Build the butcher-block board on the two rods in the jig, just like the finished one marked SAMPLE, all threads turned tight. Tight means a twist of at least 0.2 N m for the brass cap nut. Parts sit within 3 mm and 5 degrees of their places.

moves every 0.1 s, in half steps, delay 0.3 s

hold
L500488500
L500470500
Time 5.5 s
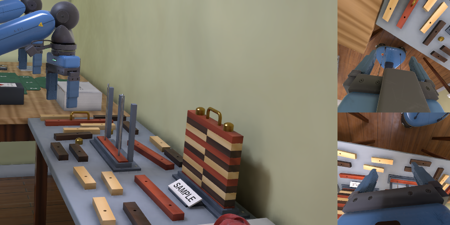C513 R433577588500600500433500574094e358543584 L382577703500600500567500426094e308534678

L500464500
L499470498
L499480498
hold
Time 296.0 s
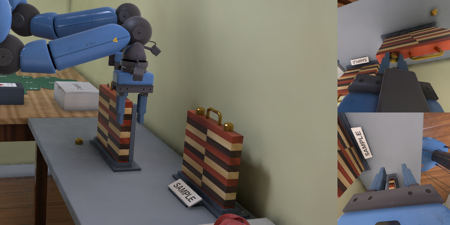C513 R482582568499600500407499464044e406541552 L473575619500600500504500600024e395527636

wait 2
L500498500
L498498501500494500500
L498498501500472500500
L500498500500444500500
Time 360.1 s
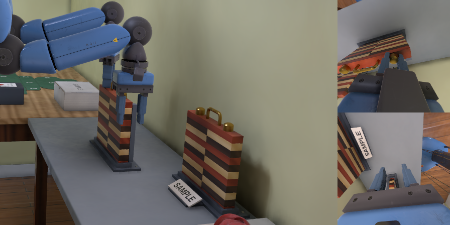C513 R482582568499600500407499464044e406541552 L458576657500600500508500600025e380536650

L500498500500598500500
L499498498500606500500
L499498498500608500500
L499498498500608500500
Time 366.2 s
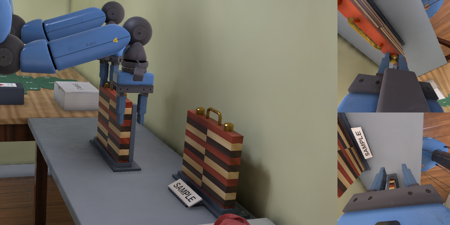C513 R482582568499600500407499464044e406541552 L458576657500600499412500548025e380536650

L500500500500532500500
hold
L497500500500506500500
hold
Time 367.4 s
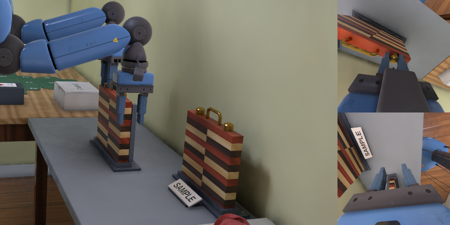C513 R482582568499600500407499464044e406541552 L458576657499600500444500583025e381536650

L498500501500516500500
L498500501500532500500
L498500501500536500500
L498500501500534500500
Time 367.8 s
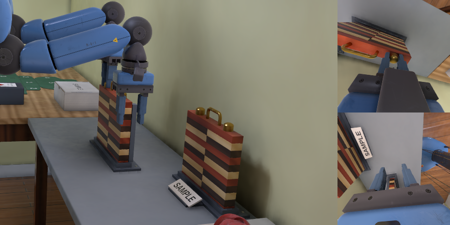C513 R482582568499600500407499464044e406541552 L458576657499600500450500587025e381536650

L498500501500522500500
hold
hold
L498500501500502500519
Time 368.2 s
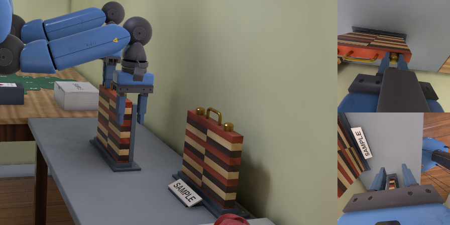C513 R482582567499600500407499464044e406541552 L458576657499600500472500596025e381536650

hold
hold
hold
hold
hold
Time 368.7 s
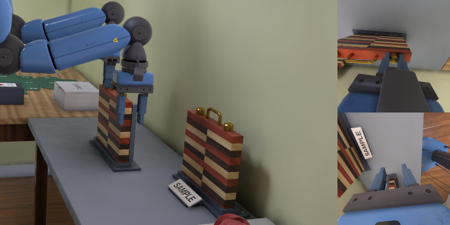C513 R482582568499600500407499464044e406541552 L458576657499600500474500597033e380536650

L500496500
L500484500
L500472500502500499500
L498466504500498494500
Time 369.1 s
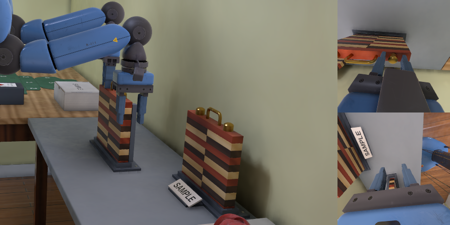C513 R482582568499600500407499464044e406541552 L457576657499600500475500597044e380536650

L496466511502494490500
L485472532502486487500
L471476555502480485500
L459478574502476485500
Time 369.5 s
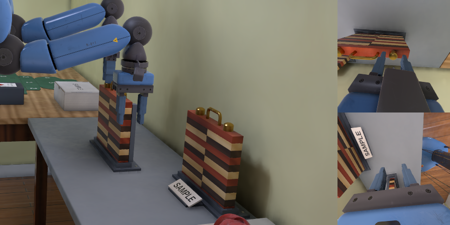C513 R482582568499600500407499464044e406541552 L457570658502600500473500596044e380536651

L452480585502474487500
L454484578502476490500
L462488563502482493500
L476492542500488494500
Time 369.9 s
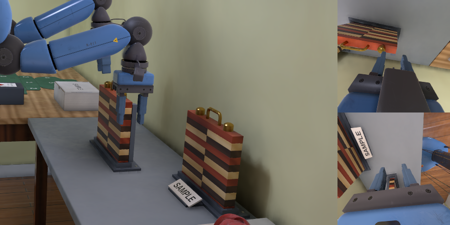C513 R482582568499600500407499464044e406541552 L450565670513599504459502591044e370540654

L487496525502494496500
L494500511502498499500
hold
hold
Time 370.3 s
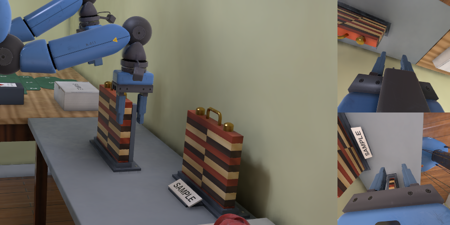C513 R482582568499600500407499464044e406541552 L443562683519598506448505585044e365542656

L500498500
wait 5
L500500500
L502502499
hold
hold
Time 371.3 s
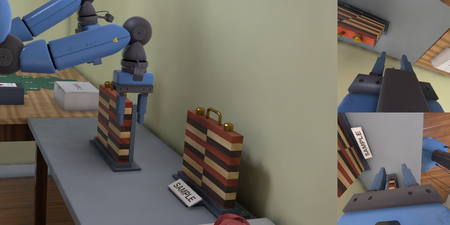C513 R482582568499600500407499464044e406541552 L442562684519598506448504585044e365542656

hold
hold
hold
hold
